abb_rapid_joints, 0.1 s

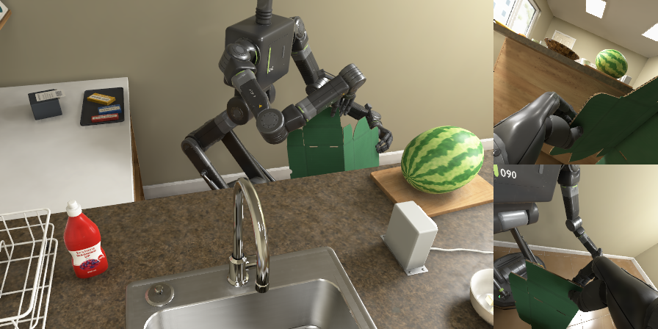R joints 67 31 -46 99 103 -101 -37, 391 -97 987, -16 -6 -99, -27 96 -2, 0, tips 15 39 124, 20 51 125, 5 51 125, -12 49 121, -28 49 110. L joints 22 19 -8 55 118 -60 -44, 524 157 746, 1 -96 -29, -94 9 -32, 0, tips 15 -38 123, 20 -50 125, 2 -49 125, -12 -49 122, -28 -49 109. Torso joints 271. Base. Camera 857 -1435 1740, -43 68 -59, 84 54 2
T_ROB_R: MoveAbsJ [66.8,31.4,-46.3,99.0,103.2,-100.8,-37.1], vmax, fine, tool0;
T_ROB_R: g_MoveTo 0.0;
T_ROB_R: Set_thumb [15.4,39.2,123.6];
T_ROB_R: Set_index [20.3,51.0,125.2];
T_ROB_R: Set_middle [4.8,51.1,124.9];
T_ROB_R: Set_ring [-12.4,49.4,121.2];
T_ROB_R: Set_little [-28.0,48.7,109.5];
T_ROB_L: MoveAbsJ [22.1,18.9,-7.9,55.1,118.5,-60.4,-43.8], vmax, fine, tool0;
T_ROB_L: g_MoveTo 0.0;
T_ROB_L: Set_thumb [15.1,-37.8,123.3];
T_ROB_L: Set_index [20.5,-49.7,124.7];
T_ROB_L: Set_middle [2.2,-49.4,124.8];
T_ROB_L: Set_ring [-12.5,-49.1,121.9];
T_ROB_L: Set_little [-27.7,-48.7,108.9];
Set_torso [270.6];
Set_base [0.0,0.0,0.0];

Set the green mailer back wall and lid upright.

T_ROB_R: MoveAbsJ [66.7,31.6,-46.1,99.4,103.1,-100.6,-37.2], vmax, fine, tool0;
T_ROB_R: Set_thumb [19.8,72.6,105.4];
T_ROB_R: Set_index [18.9,29.0,113.5];
T_ROB_R: Set_middle [4.8,47.0,122.8];
T_ROB_R: Set_ring [-11.5,43.1,118.0];
T_ROB_R: Set_little [-27.9,48.7,109.5];
T_ROB_L: MoveAbsJ [21.8,19.2,-8.0,55.9,118.3,-59.8,-43.1], vmax, fine, tool0;
T_ROB_L: Set_thumb [20.1,-71.6,105.6];
T_ROB_L: Set_index [19.0,-31.2,115.0];
T_ROB_L: Set_middle [5.2,-39.4,118.8];
T_ROB_L: Set_ring [-11.4,-43.4,119.0];
T_ROB_L: Set_little [-27.6,-49.2,109.2];
Set_base [0.0,-0.1,0.0];
